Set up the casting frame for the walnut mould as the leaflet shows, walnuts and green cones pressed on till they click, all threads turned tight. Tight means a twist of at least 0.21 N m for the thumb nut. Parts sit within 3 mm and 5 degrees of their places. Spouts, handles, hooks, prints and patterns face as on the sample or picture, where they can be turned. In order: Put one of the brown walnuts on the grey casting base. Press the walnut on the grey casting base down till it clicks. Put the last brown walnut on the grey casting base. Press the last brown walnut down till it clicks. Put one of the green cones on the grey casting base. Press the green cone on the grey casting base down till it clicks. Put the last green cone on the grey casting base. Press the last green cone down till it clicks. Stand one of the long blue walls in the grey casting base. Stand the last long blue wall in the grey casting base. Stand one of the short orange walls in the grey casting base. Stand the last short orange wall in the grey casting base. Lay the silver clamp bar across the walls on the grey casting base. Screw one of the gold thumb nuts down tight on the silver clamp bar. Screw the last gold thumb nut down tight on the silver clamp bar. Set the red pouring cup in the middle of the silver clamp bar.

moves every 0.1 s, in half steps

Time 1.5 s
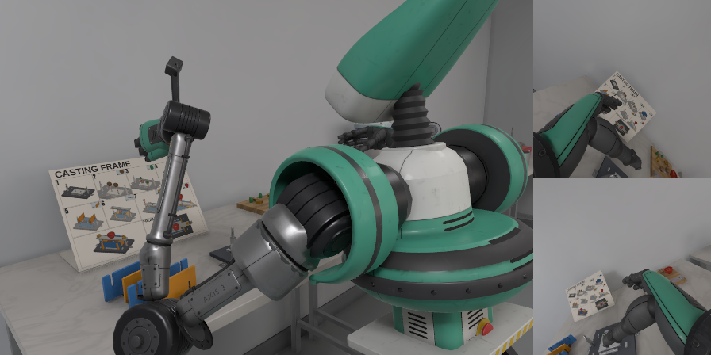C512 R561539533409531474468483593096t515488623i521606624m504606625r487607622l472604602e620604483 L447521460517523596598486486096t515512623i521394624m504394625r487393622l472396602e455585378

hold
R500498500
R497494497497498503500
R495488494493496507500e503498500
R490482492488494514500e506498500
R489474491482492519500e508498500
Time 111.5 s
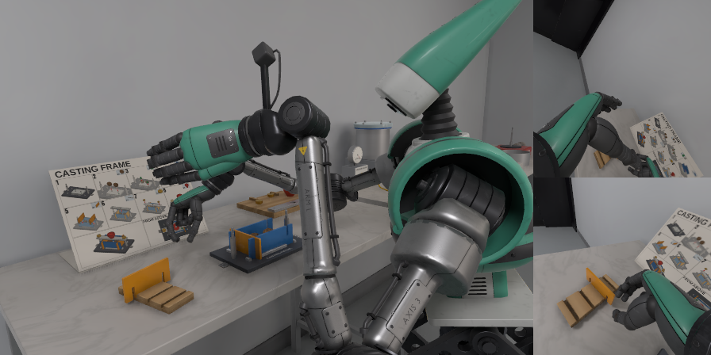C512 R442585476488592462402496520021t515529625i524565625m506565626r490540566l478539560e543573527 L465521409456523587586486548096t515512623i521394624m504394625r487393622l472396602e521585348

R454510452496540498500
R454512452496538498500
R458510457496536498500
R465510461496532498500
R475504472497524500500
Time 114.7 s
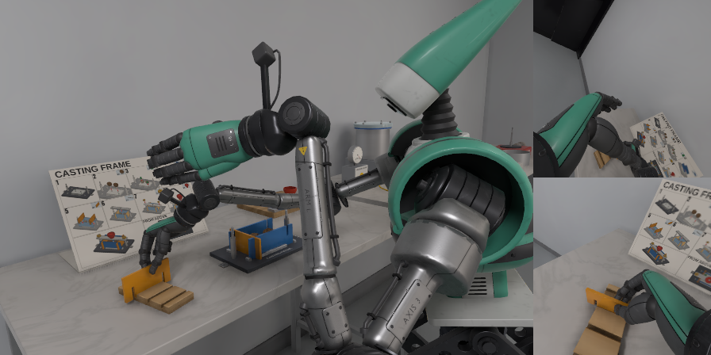C512 R426598463476591466417499556001t515539624i523555625m506554625r490540563l479539557e533572505 L465521409456523587587486548096t515512623i521394624m504394625r487393622l472396602e521585348

R501472499l500500498
R506450503500498500500r500500497l500500498e494478511
R514434512500494500500e496476525
R530432530500486500500r500500497l500501498
R551442548500474500500
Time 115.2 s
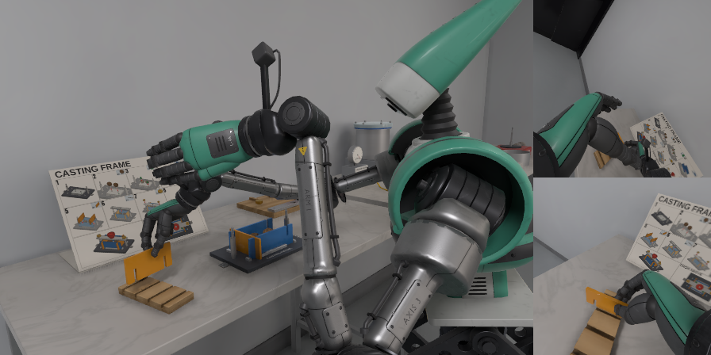C512 R429586465477591465415499553001t515538624i523555625m507554625r491540559l479539554e533568510 L465521409456523587587486548096t515512623i521394624m504394625r487393622l472396602e521585348

R565454563500464500500
R573460572500460497500m498491495r499501498l500501498
R576462572500460497500
R576464572499458499500
R576466572499458499500r500502499l500501499
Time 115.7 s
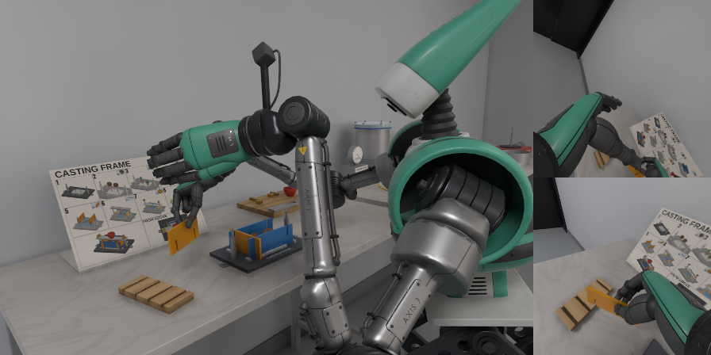C512 R447576482489591460403499523001t515538624i523555625m506554625r490541557l478541551e544572530 L465521409456523587587486548096t515512623i521394624m504394625r487393622l472396602e521585348

R576470572499458499500
R576474572499458499500
R576478572499458499500
R576484572500458497500e550492549
R576488572500458497500
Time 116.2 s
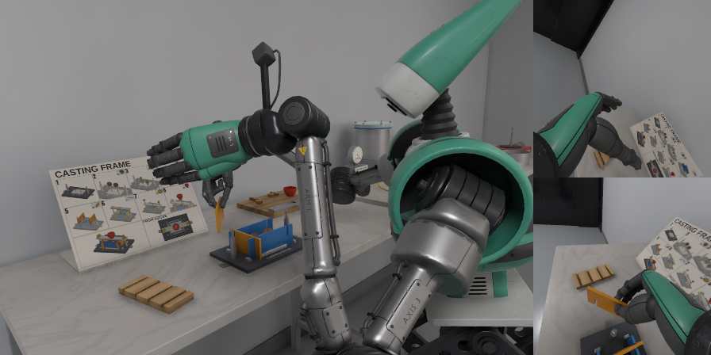C512 R466570500504591459401499488001t515538624i523555625m505554625r490542556l478542551e557572544 L465521409456523587587486548096t515512623i521394624m504394625r487393622l472396602e521585348

R576492572499458499500
R574496573499460499500
R573498572499460499500t500516494
R574502570499458499500
R574504570499458499500
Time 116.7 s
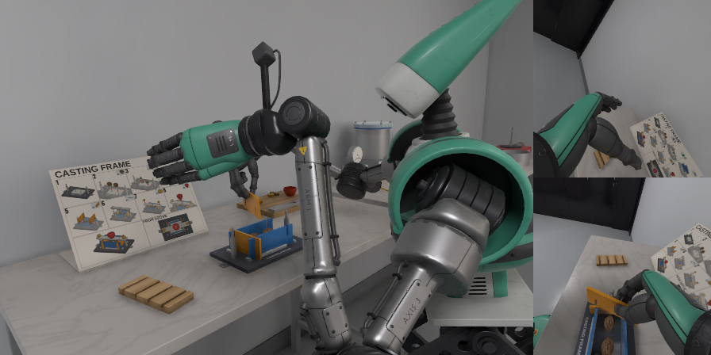C512 R485569518518591462411499455001t515538624i523555625m505554625r490542556l478542551e568571552 L465521409456523587587486548096t515512623i521394624m504394625r487393622l472396602e521585348

R574508570499460499500
R565520563499464499500
R551540548500472497500
R532548530500482497500
R516544515
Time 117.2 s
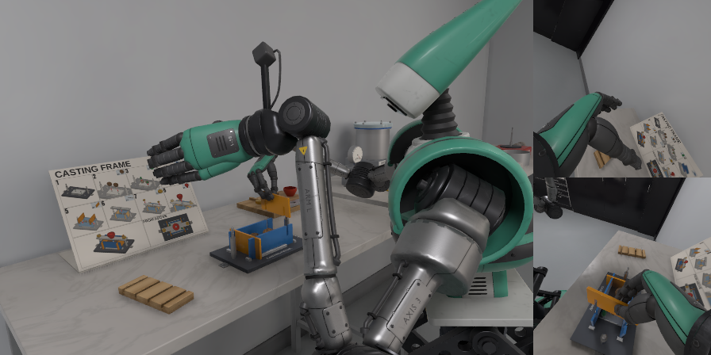C512 R500576531528591468425499433001t515538624i523555625m505554625r490542556l478542551e576571555 L465521409456523587587486548096t515512623i521394624m504394625r487393622l472396602e521585348

R504530504500496500500
R500516500
R500504500t499516494m500491495
hold
hold
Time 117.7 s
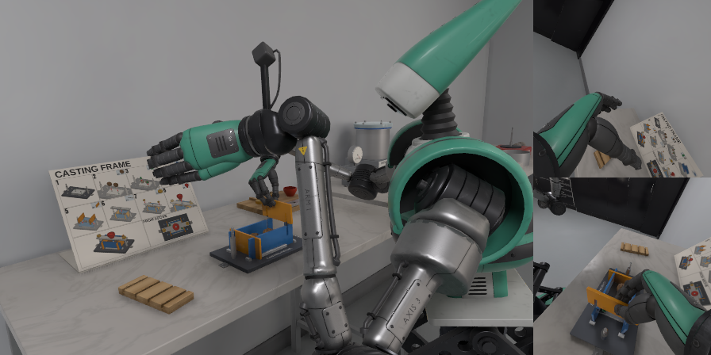C512 R501580532528591469427499432001t514538624i523555625m506554625r490542556l478542551e577573555 L465521409456523587587486548096t515512623i521394624m504394625r487393622l472396602e521585348

hold
R500500500499498501500
R500502500497496506500
R499506499497494508500
R500508497498494507500
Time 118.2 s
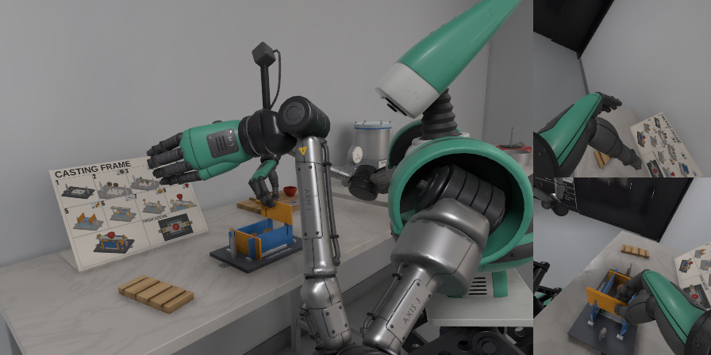C512 R501581532525591468429495430001t514538624i523555625m506554625r490542556l478542551e578574555 L465521409456523587587486548096t515512623i521394624m504394625r487393622l472396602e521585348

R501510499498496504500
R500510500
R500510500
R500510500
R500512500
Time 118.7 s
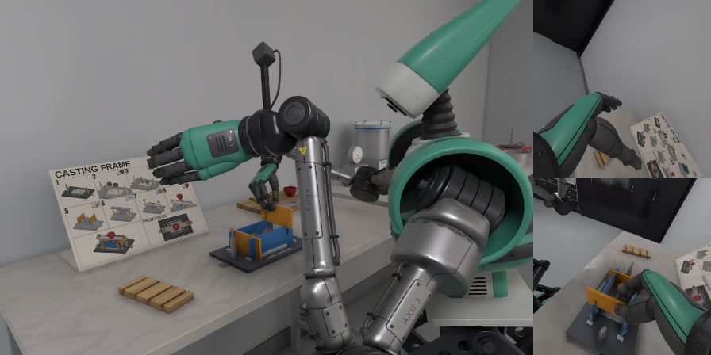C512 R501584532525591468430494429001t514538624i523555625m506554625r490542556l478542551e579575555 L465521409456523587587486548096t515512623i521394624m504394625r487393622l472396602e521585348

R500512500
R501512499
R501510499
R500510500
R500510500
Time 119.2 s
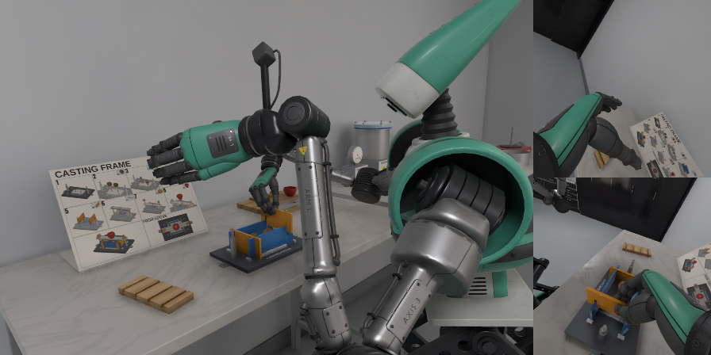C512 R501587532525591468430494429001t514538624i523555625m506554625r490542556l478542551e579576554 L465521409456523587587486548096t515512623i521394624m504394625r487393622l472396602e521585348

R500512500
R500512500t499515495m499490495
R500510500
R500510500
R500512500
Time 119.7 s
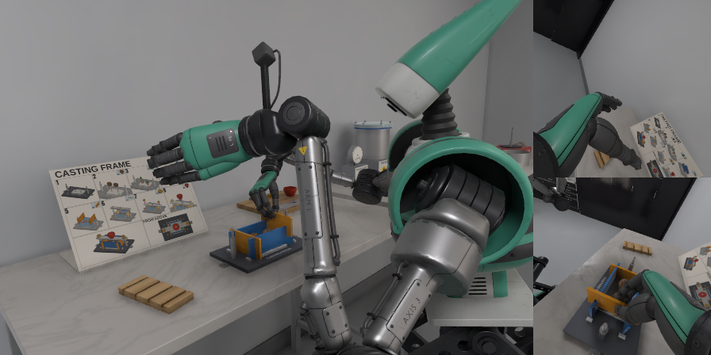C512 R501590532525591468430494429001t514538625i523555625m505553625r490542556l478542551e580577554 L465521409456523587587486548096t515512623i521394624m504394625r487393622l472396602e521585348

R500512500
R500512500
R500512500
R500512500
R500510500
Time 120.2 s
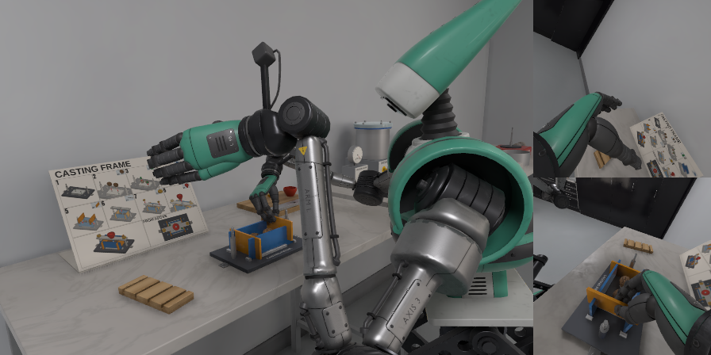C512 R501593532525591468430494429001t514538625i523555625m505553625r490542556l478542551e581578554 L465521409456523587587486548096t515512623i521394624m504394625r487393622l472396602e521585348

R501510499
R501512499
R500512500
R500512500
R500510500
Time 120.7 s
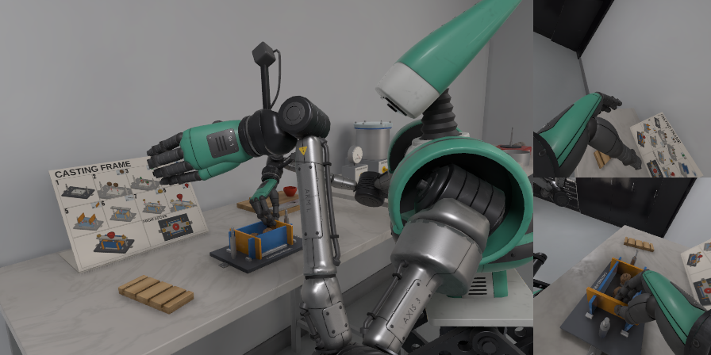C512 R501596532525591468430494429001t514538625i523555625m505553625r490542556l478542551e582579553 L465521409456523587587486548096t515512623i521394624m504394625r487393622l472396602e521585348

R500510500
R500508500
Rt499516494i499494498
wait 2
R500500500t499508498i500497499m500495498
R500498500t500499500i500500499m500499500
Ri500501500m500501500
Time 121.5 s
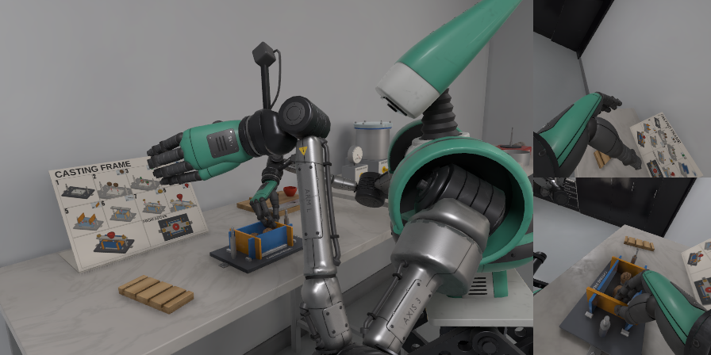C512 R501597532525591468430494429002t514537625i524555625m505554625r490542556l478542551e582579553 L465521409456523587587486548096t515512623i521394624m504394625r487393622l472396602e521585348

R501500499t500499500i500502500m500502500
R501500499500502500500t500499499i500502500m500502499
R500500500t500498500i500503500m500503500
Rt500494499i500505500m500506500r500500503l500499503
Rt500496500r500499504
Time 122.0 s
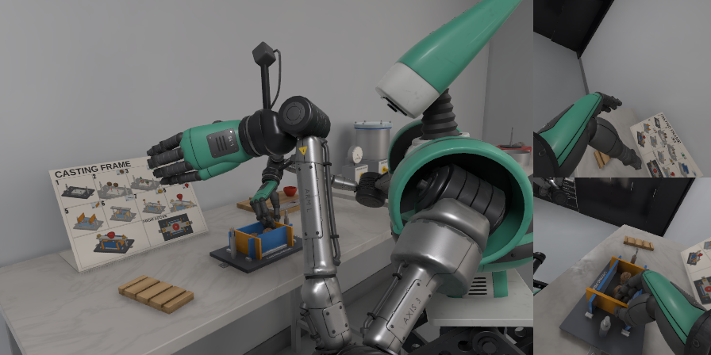C512 R501597532525591468429494430010t514534625i523559625m505558625r490542556l478542551e582579553 L465521409456523587587486548096t515512623i521394624m504394625r487393622l472396602e521585348

Rt501498500m501504500r500498507l501498506
R500488500t501497500i500504500m501504500l500499503
R501470499t501492500i500509500m501509500r500500504
R504452507501504501500t500487500i500514500m500514500r500500502l500500502
R506446522503510500500t500484500i500516500m500517500r500500502
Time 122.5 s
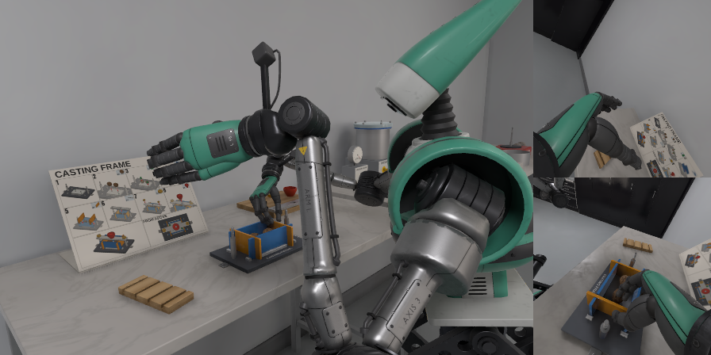C512 R501592532524592468428494430030t515525625i524569625m506569625r490541564l478540556e582578554 L465521409456523587587486548096t515512623i521394624m504394625r487393622l472396602e521585348

R512456540506522500500m500512500r500500502
R517474558507532502500r500500502l500500502
R520486570508538503500
R522490575511538503500
R520490573511538503500l501499501e564470520
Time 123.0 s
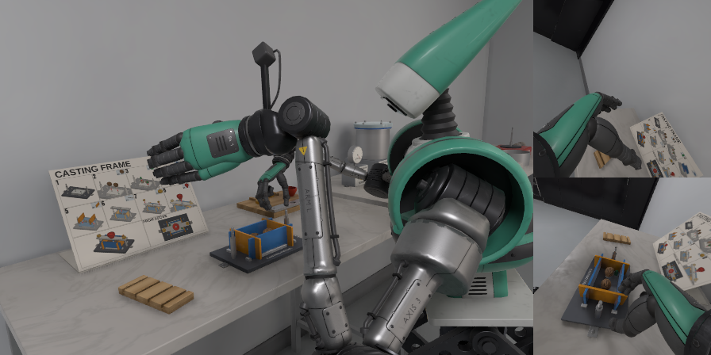C512 R505585547514594469413497451052t515513624i524580625m506581625r490541566l478540559e592573559 L465521409456523587587486548096t515512623i521394624m504394625r487393622l472396602e521585348

R520492573511540503500e563468516
R520492573510540502500
R520494573510540502500
R520500573510540502500
R519502572511540501500
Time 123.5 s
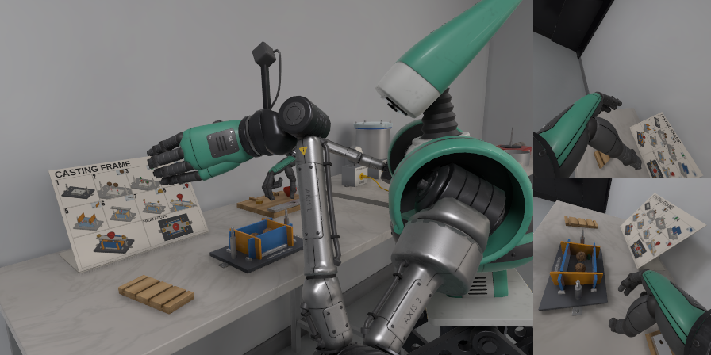C512 R509584566502597474401498484053t515513624i523580625m506581625r490541566l479539560e607566561 L465521409456523587587486548096t515512623i521394624m504394625r487393622l472396602e521585348

R519504572510540499500
R519506572511540498500
R519510572511540498500
R519512572511538498500
R519516572510538496500
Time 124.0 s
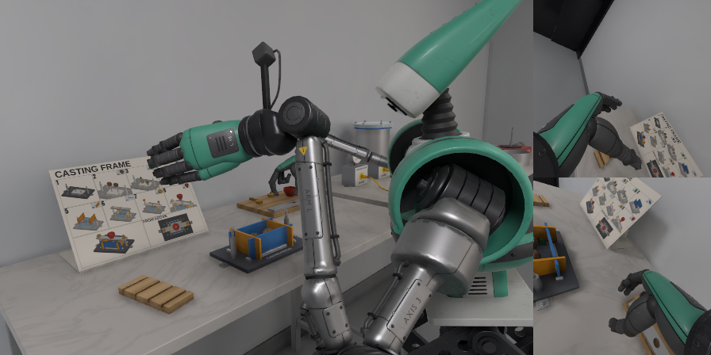C512 R514586584496599483402499519053t515513624i523580625m506581625r490541566l479539560e614566560 L465521409456523587587486548096t515512623i521394624m504394625r487393622l472396602e521585348

R518518573510540496500
R518522573510540496500
R518524573512540495500
R518524573510540493500
R518524573510540493500
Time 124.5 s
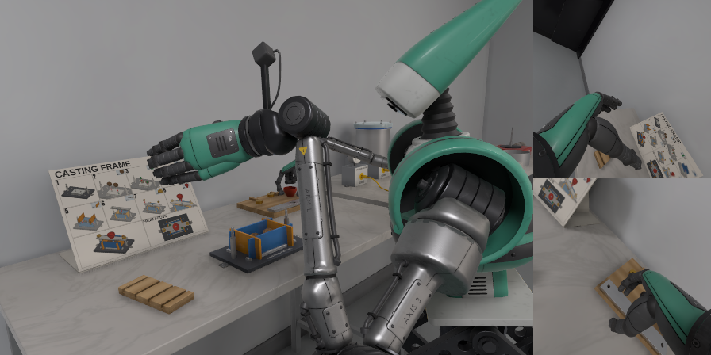C512 R519591603496600493414500551053t515513624i523580625m506581625r490541566l479539560e615565560 L465521409456523587587486548096t515512623i521394624m504394625r487393622l472396602e521585348

R516524569510538496500
R515522562510534496500
R512516549507528496500
R510510534506520497500
R505506520504510499500
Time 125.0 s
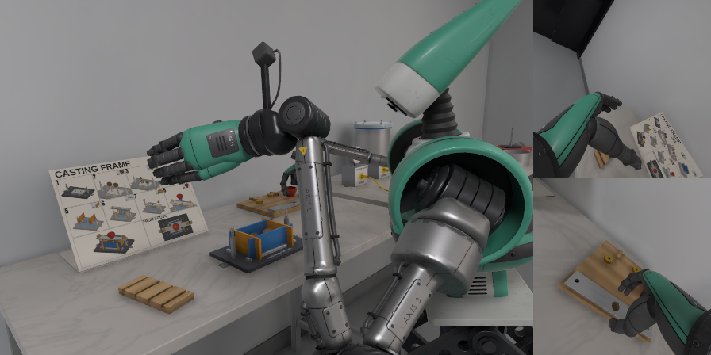C512 R522596618498600500431499572053t515513624i523580625m506581625r490541566l479539560e614563561 L465521409456523587587486548096t515512623i521394624m504394625r487393622l472396602e521585348

R502504509501504499500
hold
hold
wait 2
R499510501499500499500e498490504
R497522506497500497500
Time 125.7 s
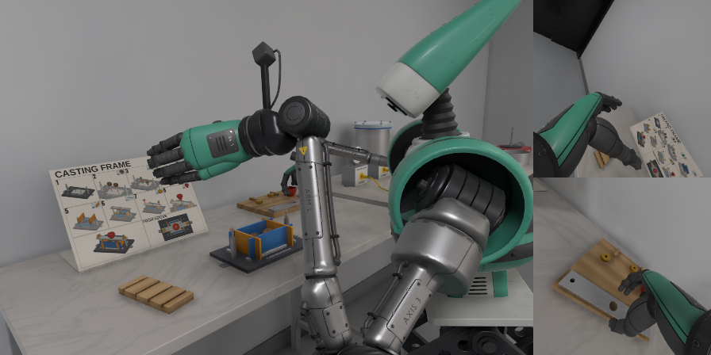C512 R523597619499600500432499573053t515513624i523580625m506581625r490541566l479539560e614562561 L465521409456523587587486548096t515512623i521394624m504394625r487393622l472396602e521585348

R497532508497500497500
R497532506497500497500
R499528501
R500522500t500503500i500497500m500497500
R501516499t500505500i500495500m500495500
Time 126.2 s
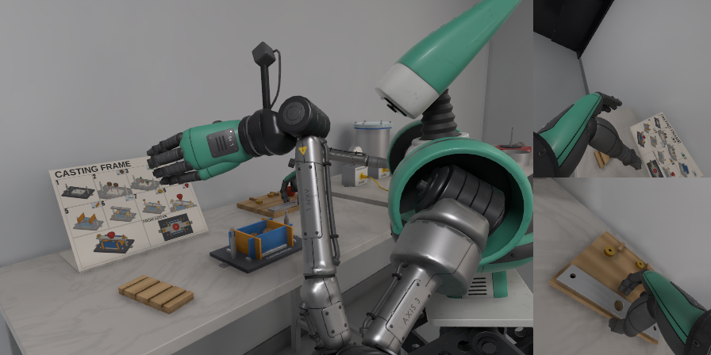C512 R522605620501600498432502573052t515513624i523580625m506581625r490541566l479539560e612563561 L465521409456523587587486548096t515512623i521394624m504394625r487393622l472396602e520585348

Rt500505500
Rt500505500i500495500m500495500
Rt500504500m500495500
Rt500504500i500495500
Rt500504500m500496500
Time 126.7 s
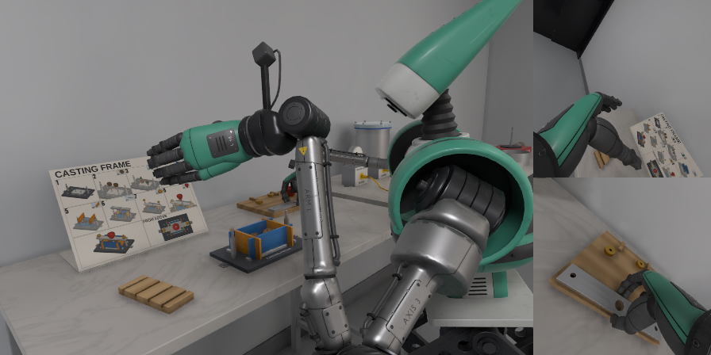C512 R522605620500600499432501573040t515520625i524576625m506573625r490541566l479539560e612563561 L465521409456523587587486548096t515512623i521394624m504394625r487393622l472396602e521585348

Rt500504500i500495500m500496500
R501504499t500499500i500495500m500496500
Ri500495500m500501500
Ri500495500m500501500
Ri500495500
Ri500494500
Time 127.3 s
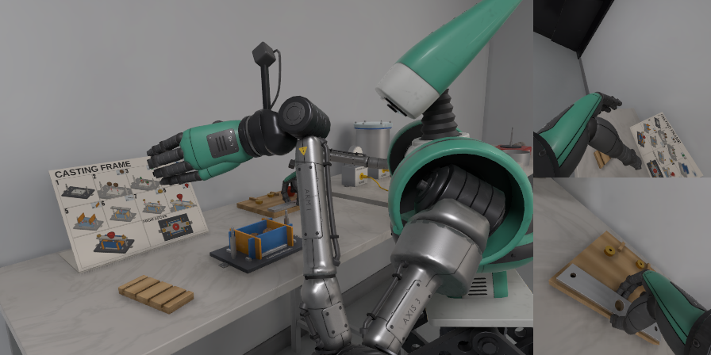C512 R522605620500600499432501573037t515519625i524571626m506573625r490541566l479539560e612563561 L465521409456523587587486548096t515512623i521394624m504394625r487393622l472396602e521585348

Rt500506499i499497499m500498499
R501504499t501515497i499494498m500493498r500500497l500501498
Rt502523494i498490497m500490497l501500497
R503502500t502523494i499488497m500490497
Ri499487497r500500497l501500497
Rm499490497
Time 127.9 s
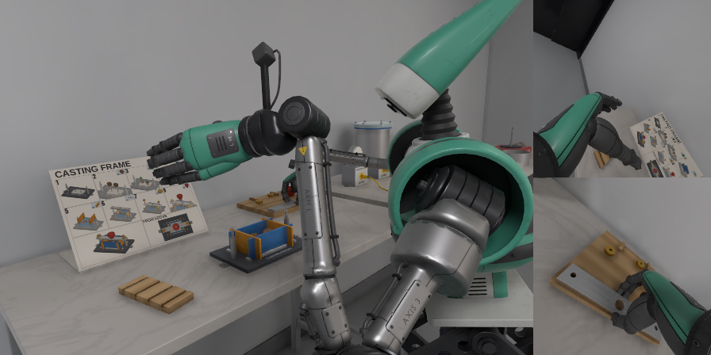C512 R522605620500600499432501573033t515523624i524570625m507571624r490540563l479539557e612563561 L465521409456523587587486548096t515512623i521394624m504394625r487393622l472396602e520585348

Rr500500497l500500498
Rr500500497l500500498
R501498499
R500484497r500500497l500501498
R498466491
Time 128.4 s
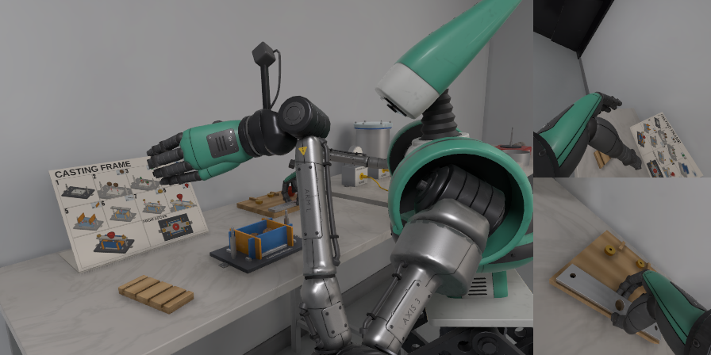C512 R522605620501600498432502573033t515522624i524570625m506570624r491540559l479540553e612563561 L465521409456523587587486548096t515512623i521394624m504394625r487393622l472396602e520585348

R490452468
R483450442t502522494r499501498l500501498
R479454420
R474454408
R471458402r500502499l500501499
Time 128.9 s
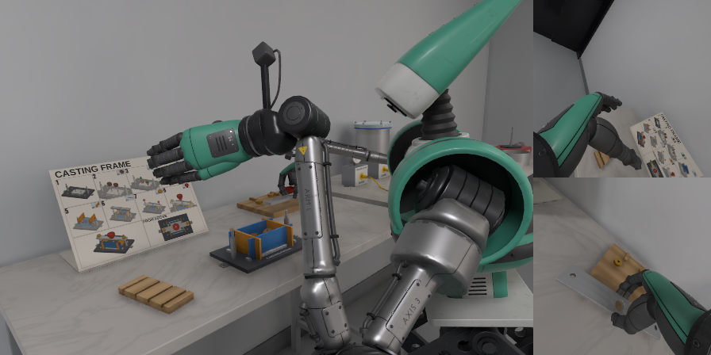C512 R518594605501600499432501573033t515522624i524570625m506570625r490541556l478541551e614560562 L465521409456523587587486548096t515512623i521394624m504394625r487393622l472396602e520585348

R471458402
R472462401500500500500e491468508
R472462401e488470508
R472466401e473492506
R471470399499500501500
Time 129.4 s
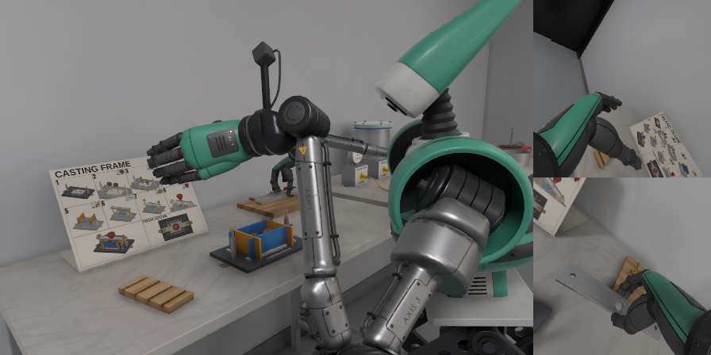C512 R510584580501600499432501573033t515522624i524570625m506570625r490543556l478542550e610555563 L465521409456523587586486548096t515512623i521394624m504394625r487393622l472396602e521585348

R468474399
R467478398501500501500
R468482396
R470486395
R470490395
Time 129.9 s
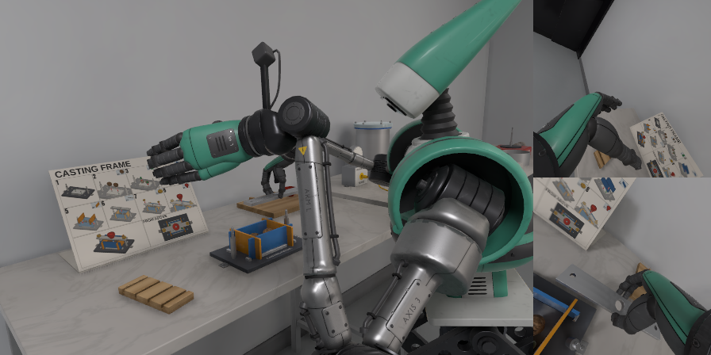C512 R502580554500600500432500573033t515522624i524570625m506570625r490543556l478542550e593566561 L465521409456523587586486548096t515512623i521394624m504394625r487393622l472396602e521585348

R470494395
R468496396e423506481
R468496396e428482486
R472498404e433470488
R476500414500500500500e438472486
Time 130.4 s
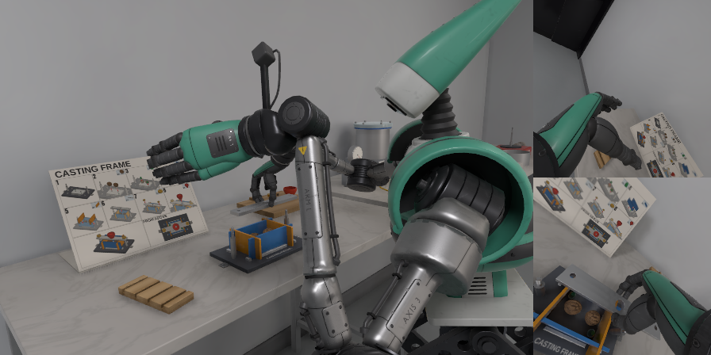C512 R494579528500600500432500573033t515522624i524570625m506570625r490543556l478542550e573567556 L465521409456523587586486548096t515512623i521394624m504394625r487393622l472396602e521585348

R483508440e459476491
R490514466499500501500e483486496
R496514487499500501500e499492501
hold
hold
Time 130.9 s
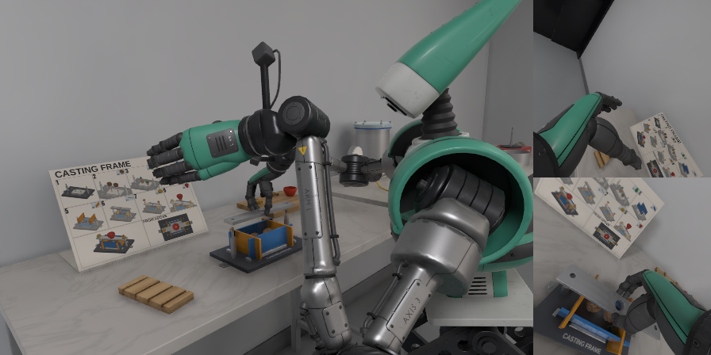C512 R491582519499600500432500574033t515522624i524570625m506570625r490543556l478542550e568563555 L465521409456523587587486548096t515512623i521394624m504394625r487393622l472396602e521585348

hold
hold
R499500499
R499504499e499494501
R497506497500502500500e498490504
R497508500503502500500e498488504
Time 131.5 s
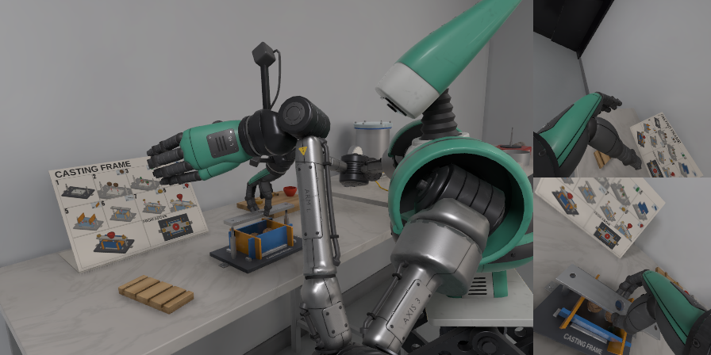C512 R491583519499600500432500574033t515522624i524570625m506570625r490543556l478542550e568563555 L465521409456523587587486548096t515512623i521394624m504394625r487393622l472396602e521585348

R497508500e500492503
R499508501
R500508500
R500508500
R501510499t503522494i498488497m500490496
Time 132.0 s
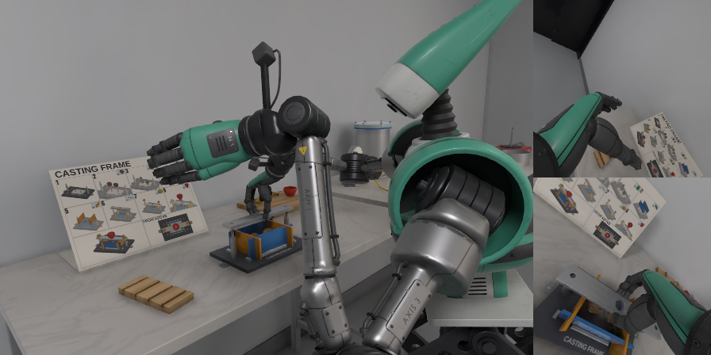C512 R490585519499600501433499574032t515523624i524570625m506570625r490543556l478542550e568562556 L465521409456523587587486548096t515512623i521394624m504394625r487393622l472396602e521585348

R501514499
R500498500500500500500
hold
hold
hold
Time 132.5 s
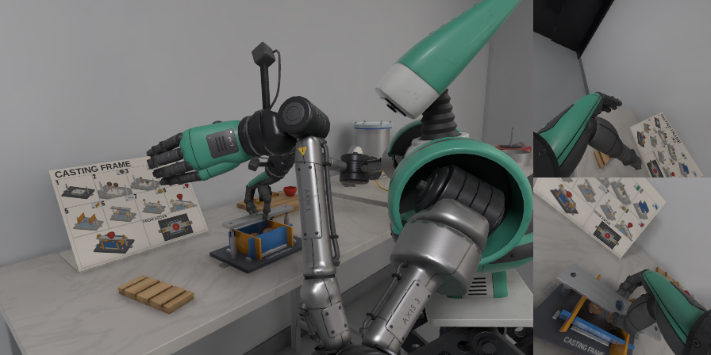C512 R490585519499600501433499574033t515523624i524570625m507570624r490543556l478542550e568562556 L465521409456523587587486548096t515512623i521394624m504394625r487393622l472396602e521585348

hold
hold
R501500499499500499500
R503500500
R504502502
R503502503
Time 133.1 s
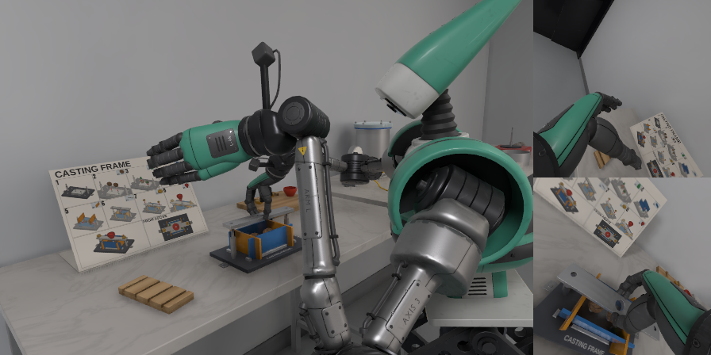C512 R491585519499600500433500574033t515523624i524570625m507570624r490543556l478542550e569562556 L465521409456523587587486548096t515512623i521394624m504394625r487393622l472396602e521585348

R500504503
R497504500
R496504498
R497504497
R497504497
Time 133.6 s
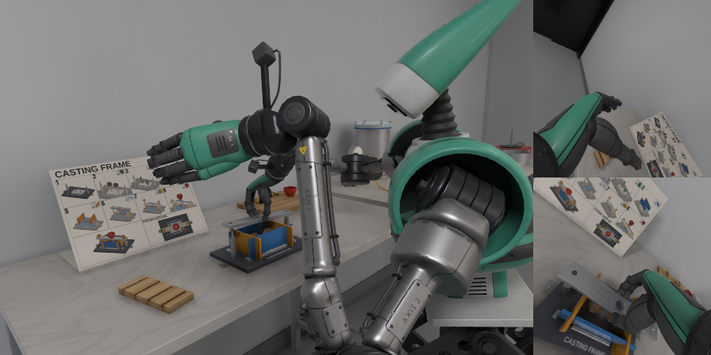C512 R490587520499600500433499574032t515523624i524570625m507570624r490543556l478542550e569563556 L465521409456523587587486548096t515512623i521394624m504394625r487393622l472396602e521585348

R499506496
R500506494
R500506494
R502506496
R502504496
R503504497
R503504497
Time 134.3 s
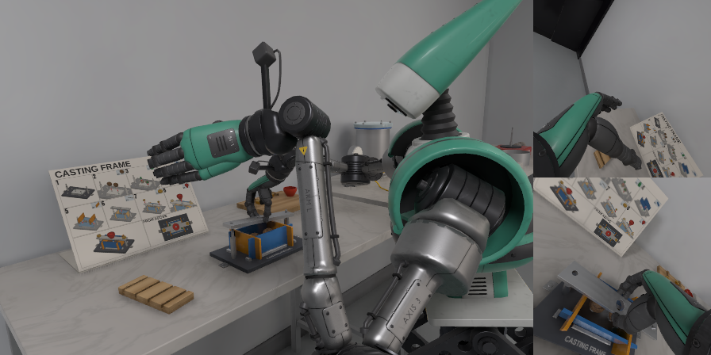C512 R491587519499600500433499574032t515523624i523570625m507570624r490543556l478542550e569563556 L465521409456523587587486548096t515512623i521394624m504394625r487393622l472396602e521585348

R504504499
R503504500
R501504501
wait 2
R500498500
R500496500503500497500
